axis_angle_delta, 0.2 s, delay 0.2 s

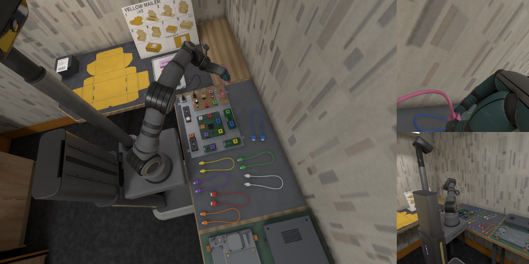R 476 299 212, 41 -11 -90, 55 -76 34, 3, tips 12 29 105, 13 51 106, 6 37 55. Base. Camera 307 -238 903, -2 41 -91, 97 -22 -12

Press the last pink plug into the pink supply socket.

position: -4.9 6.0 -1.4; rotation: 0.59 -0.55 -0.59 20.7; gripper: 0.0; thumb: 0.1 0.8 -0.2; index: 0.1 -0.7 -0.2; middle: 0.0 0.0 0.0
base: 0.0 0.0 0.0
